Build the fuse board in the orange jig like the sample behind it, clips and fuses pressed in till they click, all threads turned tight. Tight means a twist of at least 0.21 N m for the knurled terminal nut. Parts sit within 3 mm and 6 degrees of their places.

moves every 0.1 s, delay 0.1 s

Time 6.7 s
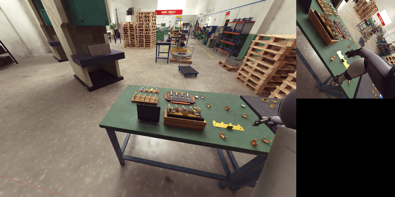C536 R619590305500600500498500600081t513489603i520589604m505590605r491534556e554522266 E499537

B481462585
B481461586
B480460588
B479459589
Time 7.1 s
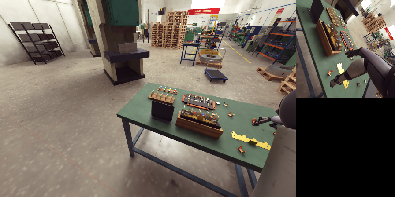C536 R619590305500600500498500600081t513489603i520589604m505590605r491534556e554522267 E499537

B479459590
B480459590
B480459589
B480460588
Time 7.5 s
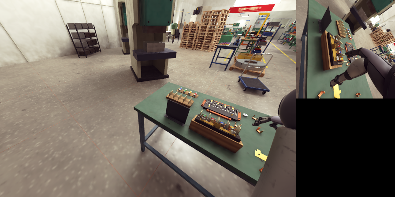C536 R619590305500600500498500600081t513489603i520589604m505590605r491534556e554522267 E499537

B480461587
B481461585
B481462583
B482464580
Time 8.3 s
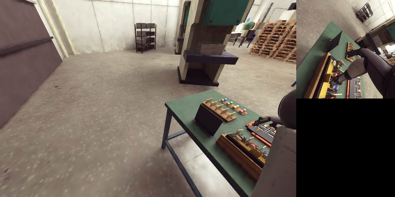C536 R619590305500600500498500600081t513489603i520589604m505590605r491534556e554522266 E499537

B485473561
B487475555
B488478550
B489480545
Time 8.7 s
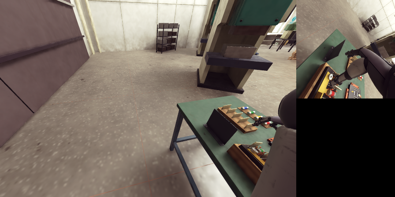C536 R619590305500600500498500600081t513489603i520589604m505590605r491534556e554522267 E499537

B491483539
B492485533
B493488527
B494491521
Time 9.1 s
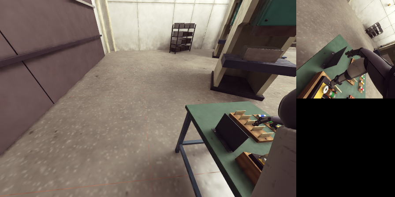C536 R619590305500600500498500600081t513489603i520589604m505590605r491534556e554522266 E499537

B497494514
B498497507
hold
hold
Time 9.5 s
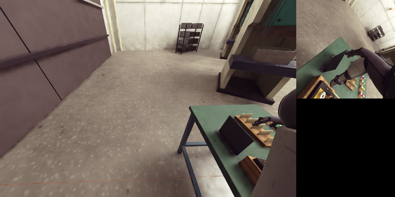C536 R619590305500600500498500600081t513489603i520589604m505590605r491534556e554522266 E499537

hold
E494500
E474500
E445501
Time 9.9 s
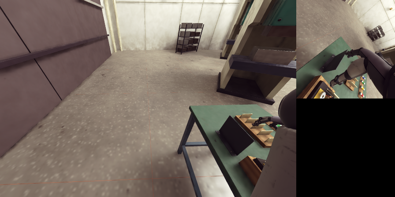C536 R619590305500600500498500600081t513489603i520589604m505590605r491534556e554522267 E499537

E412502
E382502
E359502
E344503
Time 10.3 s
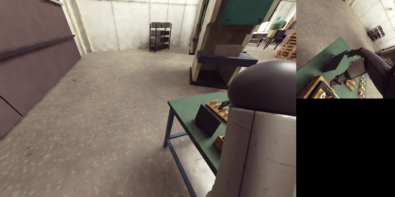C537 R590590337500600500468500595081t513489603i520589604m505590605r491534556e539522281 E481537

E340503
E346503
E363502
E389502
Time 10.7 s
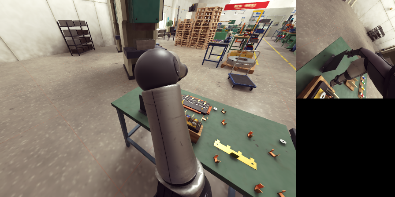C537 R502590370500600500417500556081t513489603i520589604m505590605r491534556e497521295 E444538

E422501
hold
hold
hold
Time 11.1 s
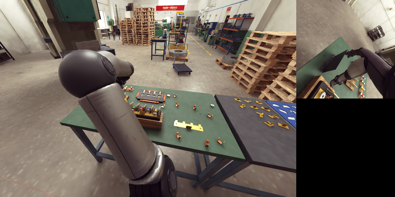C538 R446590360500600500402500520081t513489603i520589604m505590605r491534556e470521289 E421538

hold
hold
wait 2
R516504498500506501500t500506501i500491501m500493500
R533509498499512502500t500512501i500485501m500488500
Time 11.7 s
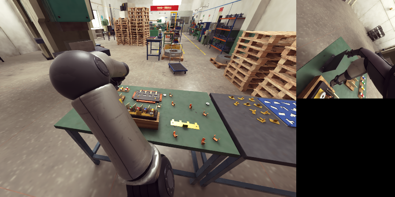C538 R443590359500600500402500518081t513490603i520588604m505589605r491534556e468521288 E420538

R551514498499519504500t500513501i500487500m500488500e515492498
R562517497499523505500t500512500i500489500m500488500e509496500
R567519497500525505500t500512500i500488500m500488500e507498503
R568519497500525505500t500513500i500488500m500488500e502502508
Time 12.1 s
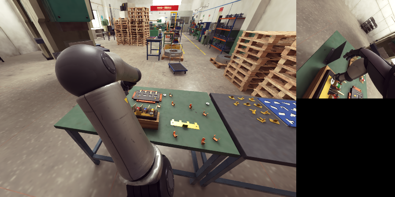C538 R459594359495600499408496538055t513505605i520571605m505574605r491534556e472519288 E420538

R568520497500526505500t500512500i500488500m500488500e505503513
R569520497500526505500t500511500i500495500m500488500e502508520
R569520497501526505500t500508500i500495500m500495500e509507523
R569520497501526505500t500503500i500497500m500495500e510510528
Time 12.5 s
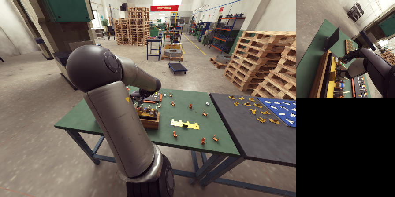C538 R482601358489599501423490563027t513519605i520559605m505559606r491534556e474520291 E420538

R568519497502526505500i500499500m500498500e514512531
R568519496502526504500t501511497i499494498m500493498r500500499e517514533
R568519496502526504500t500502500i500499500m500499500r500499500e517519536
R568520496502526504500t501509498i500495499m500496499r500500499e522521538
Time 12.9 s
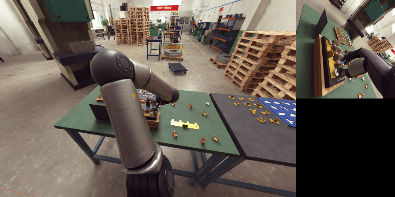C538 R504608358484598508446485583015t513526604i519554605m505554605r491534555e478523301 E420538

R568520496503526504500t499496501i501502501m500502501r500500501e521528541
R567520497504526503500e526529539
R567520496504526503500e525536539
R567520496504526503500i500501500e526541538
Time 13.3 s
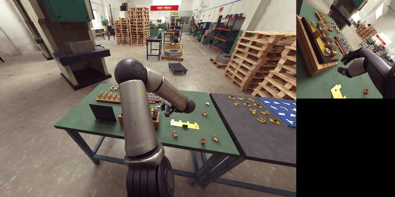C538 R527615357482597516474480594018t513524604i520555605m505555605r491534556e485531314 E420538

R567520496504526503500e527546536
R567520496505526503500e528548532
R566520496505526502500e530547526
R563521496505525502500e528548522
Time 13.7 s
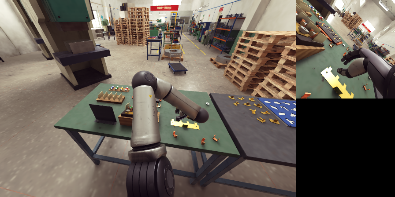C538 R549621356485596525503475597020t512523604i520556605m505555605r491534556e494545326 E420538

R548524497504520501500e524540515
R529527498503513500500
R512522499
hold
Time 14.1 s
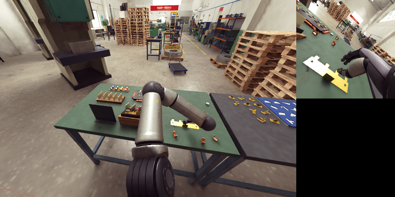C538 R565629356489594532524471593020t512523604i520556605m505555605r491534556e503559331 E420538

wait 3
R499499499
hold
R498498499
hold
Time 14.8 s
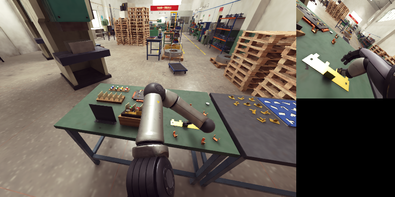C538 R565631356490594532525471592020t512523604i520556605m505555605r491534556e504561332 E420538

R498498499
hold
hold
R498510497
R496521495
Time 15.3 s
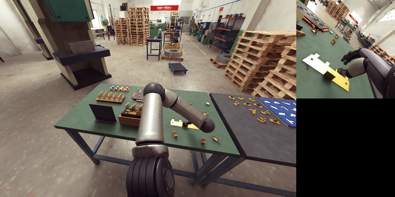C538 R565631356490594532525471592020t512523604i520556605m505555605r491534556e504561332 E420538

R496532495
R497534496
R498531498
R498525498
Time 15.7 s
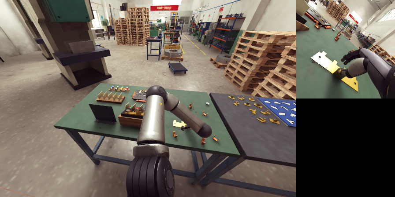C538 R564641355490594532525471592020t512523604i520556605m505555605r491534556e507565333 E420538

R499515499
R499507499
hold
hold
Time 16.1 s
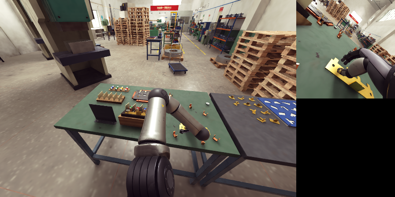C538 R564646354490594532525471592020t512523604i520556605m505555605r491534556e509568333 E420538

R499499499
hold
R499492499
R499481499
R499471499
R499467499
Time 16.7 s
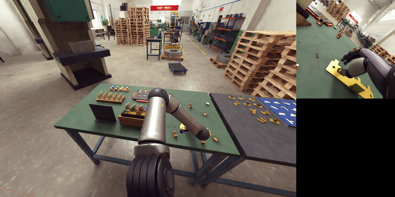C538 R564645354490594532525471592020t512523604i520556605m505555605r491534556e508567333 E420538

R499473499
R499483499
hold
hold
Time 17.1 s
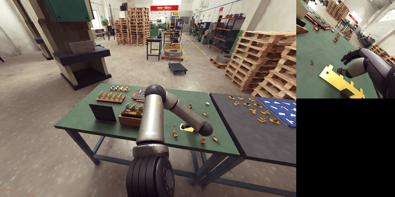C538 R564636354490594532525471592020t512523604i520556605m505555605r491534556e505563333 E420538

hold
R510491492
R521483484
R533474475500501500500
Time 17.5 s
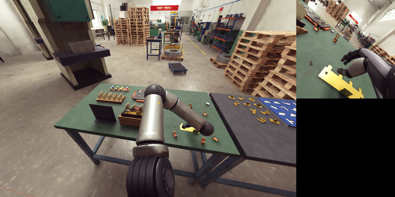C538 R566634353490594532525471592020t512523604i520556605m505555605r491534556e505563332 E420538

R537472472
R531486476500502500500
R520502483
R509510492
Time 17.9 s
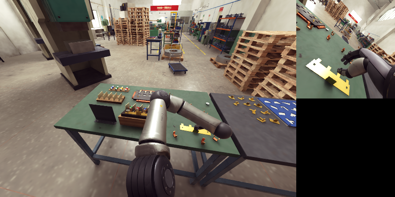C538 R577627345490594532526471592020t512523604i520556605m505555605r491534556e511571333 E420538

R502507496500500500500
hold
R499500499
hold
hold
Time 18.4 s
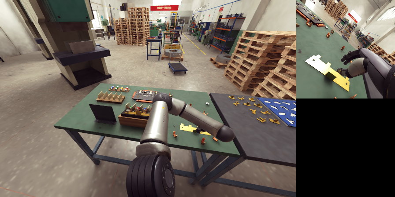C538 R578630344490594532526471592020t512523604i520556605m505555605r491534556e514575333 E420538

R500512498
R501525497
R502536497500501500500
R501539498
R500535499
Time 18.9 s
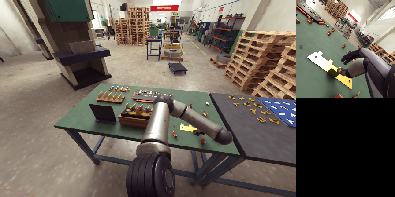C538 R579636344490594532527471592020t512523604i520556605m505555605r491534556e516578333 E420538

R499528499
R499517499
hold
hold
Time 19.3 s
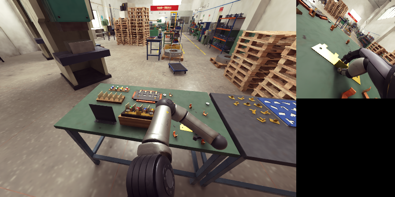C538 R579647343490594532527471592020t512523604i520556605m505555605r491534556e518582332 E420538

hold
hold
Rt500505500i500495500m500495500
hold
Rt500505500i500495500m500494500
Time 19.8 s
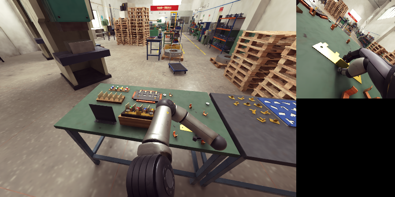C538 R579648343491594532527471592015t512525605i520553605m505553606r491534556e518582332 E420538

Rt500505500i500495500m500494500
Rt500505500i500495500m500494500
Rt500505500i500494500m500499499
Rt500505500i500494500
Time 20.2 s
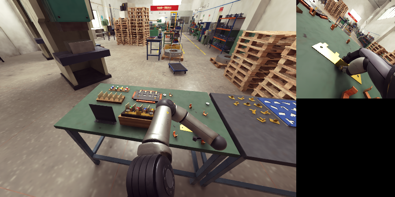C538 R579647343491594532527471592003t513531605i520547606m505547606r491534556e518582332 E420538

Rt500505500
Rt500503499i499497499m500497500r500500499
Rt501507497i498495497m500495499r500500498
Rt501510496i498494497m500494498r500500497
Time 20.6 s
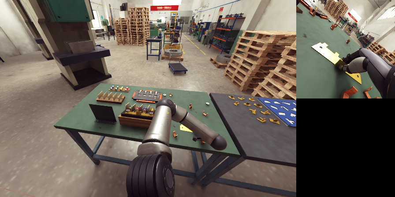C538 R579647343491594532527471592001t512533605i521545606m505546605r491534556e518582332 E420538

hold
Rt501510496i498494498m499495498r500500498
Rr500500498
R499496500r500500498
R498484500
R496469503t502510497m500495498r500500498
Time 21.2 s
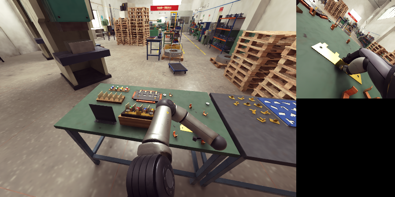C538 R579647343491594532527471592000t512533604i520545606m505545605r491534552e518582332 E420538

R484461514
R472460527
R460463538500499500500r500501498
R456465542
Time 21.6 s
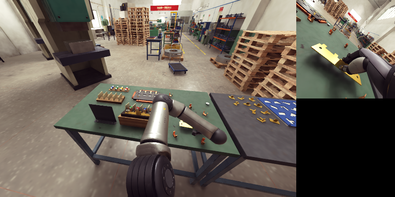C538 R575637347491594532527471592000t512533605i520545606m505545605r491534550e512574333 E420538

R454467544e457448490
R455468544500499500500
R455468544r500501499
R455468544
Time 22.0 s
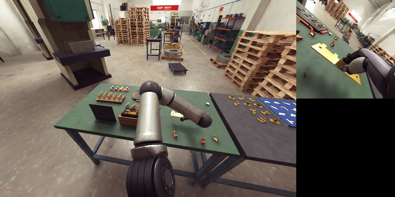C538 R561627362490594532527472592000t512533605i520545606m505545605r491535548e498557331 E420538

R454469545500499500500
R453472545
R453482546
R452493547501499500500
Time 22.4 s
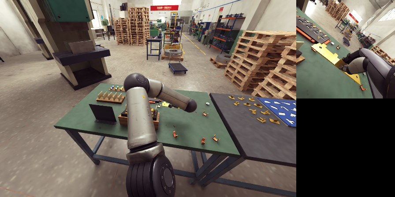C538 R547617377490594531526472593000t512533605i520545606m505545605r491536547e485547325 E420538

R452505548
R451512548
R452516548500499500500
R452517547
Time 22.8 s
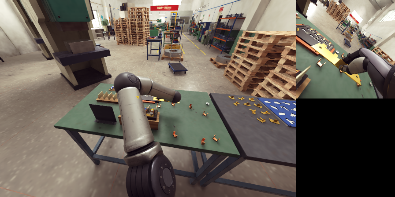C538 R531618393490594531525472593000t512533605i520545606m505545605r491536547e479546322 E420538

R453518547e500514507
R453518546501499500500e503516509
R452518546e507518511
R453519546
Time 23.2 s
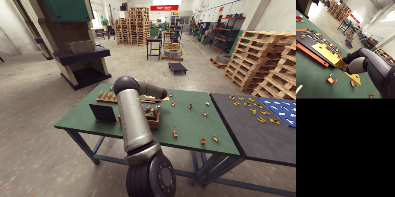C538 R515624409489595531524472593000t512533605i520545606m505545605r491536547e478550324 E420538

R452519546500499500500
R455519544
R465520536
R477520524
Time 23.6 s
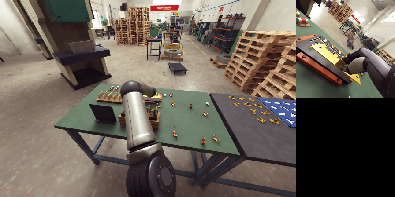C538 R500632425489595530523473594000t512533605i520545606m505545605r491536547e483558329 E420538

R489514512
hold
hold
hold
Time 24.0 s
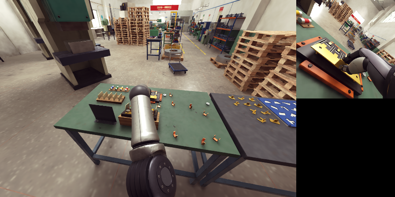C538 R494638432489595530523473593000t512533605i520545606m505545606r491536547e489565332 E420538

hold
hold
Rt501510496i499495498m500494497
hold
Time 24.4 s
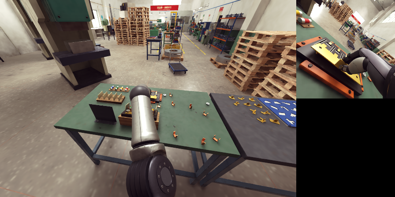C538 R494638432489595530523473593000t512533605i520545606m505545605r491536547e489565332 E420538

R501498497
hold
hold
hold
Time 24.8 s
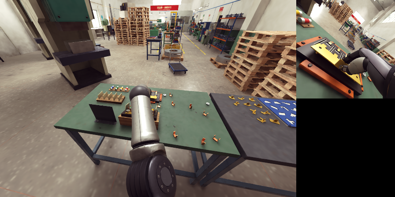C538 R494638432489595530523473593000t512533604i520545606m506545605r491536547e489565332 E420538

hold
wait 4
R501498497503501499500
R500499495506500497500
R498501494509500496500e444533488
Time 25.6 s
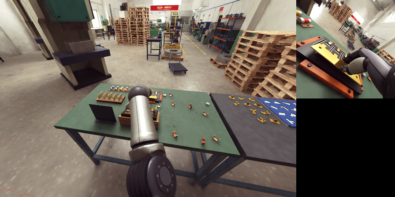C538 R494638431490594532523471593000t512533604i520545606m506545605r491536547e487565332 E420538

R497502493510499496500
R498503494509500497500
R500503496
R501504498
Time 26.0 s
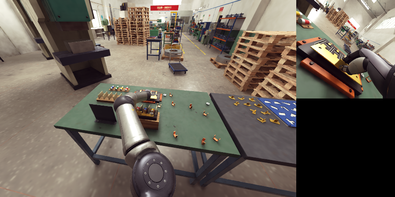C538 R494639430494591541521461590000t512533604i520545606m506545605r491536547e471575328 E420538

R501505499
R500507499
R501507498
R500506498
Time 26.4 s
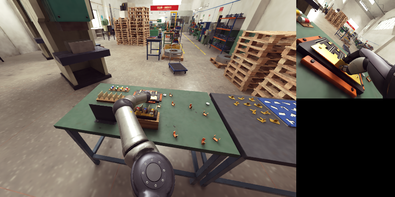C538 R494641430494591542521460589000t512533604i520545606m506545605r491536547e470579327 E420538

R500503497
Rt501510497m499494496
R500499497
hold
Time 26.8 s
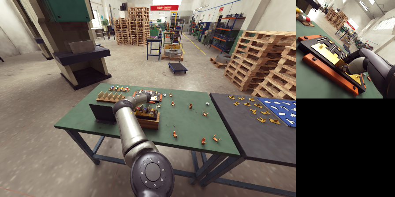C538 R494643430494591542521460589000t512533604i520545606m505545605r491536547e469581327 E420538

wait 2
Rt500505498i500498499m500496498
Rt500499500i500499500m500499500
R500498499t500498500i500501500m500501500
R500495499t500497500i500502500m500503500
R500484499t500496500i500504500m500504500
R500472498t500492500i499509500m500508500r500499502
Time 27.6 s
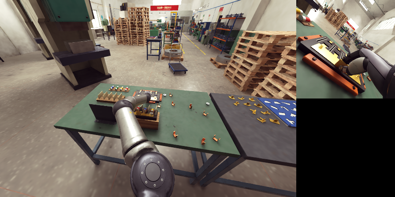C538 R494642430494591542521460589004t512530604i520547606m505547605r491536547e469581327 E420538

R500465498t500485500i500516500m500515500r500499504
R500466498t500485500i500516500m500515500r500498505
R500477499r500499505
Rr500499504
